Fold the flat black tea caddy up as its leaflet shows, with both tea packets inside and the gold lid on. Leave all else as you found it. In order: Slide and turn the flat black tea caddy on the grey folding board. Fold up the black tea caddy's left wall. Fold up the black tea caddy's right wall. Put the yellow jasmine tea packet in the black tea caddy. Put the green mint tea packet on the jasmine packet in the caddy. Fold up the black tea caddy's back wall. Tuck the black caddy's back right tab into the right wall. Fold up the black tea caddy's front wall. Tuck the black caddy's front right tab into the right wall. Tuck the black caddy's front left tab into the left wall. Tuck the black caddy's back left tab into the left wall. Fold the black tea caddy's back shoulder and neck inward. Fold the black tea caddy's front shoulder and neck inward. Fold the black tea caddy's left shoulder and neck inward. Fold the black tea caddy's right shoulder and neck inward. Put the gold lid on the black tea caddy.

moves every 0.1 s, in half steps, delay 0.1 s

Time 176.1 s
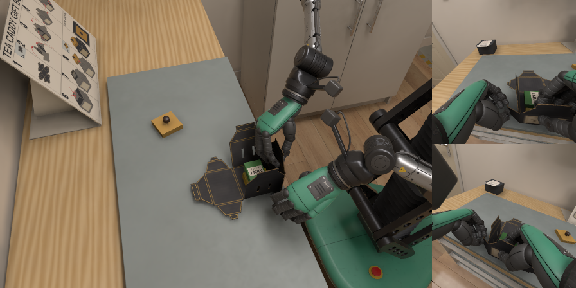C550 R535663373514591460406500467000t516544622i521556625m504556625r487555623l472554609e569611484 L535668355469587539578500562007t515462622i521440624m504439624r488441621l472439609e647641316

L488502503500542500500t501493498m500502500r500503500l500502500
L487500502500552500500t501493498i499507498m500503500l500502500
L487500502500552500500t502492498i499508498
L487500502502552499500t502493498
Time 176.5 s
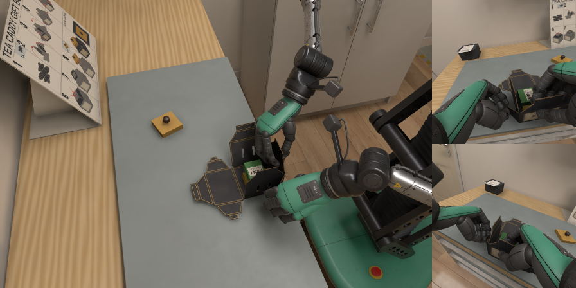C550 R535663373514591460406500467000t516544622i521555625m504556625r487555623l472554609e569611484 L533668356483587546594501534002t514458621i521440625m504442624r488444621l472442609e643635307

L488500503502552499500t502493498i500509498m500502500r500502500l501502500
L488498503502552499500
L488498503502552499500t502493498i500509497m500502499r500503500l500502500
L490498503502546499500i499510497m500502500l500502500
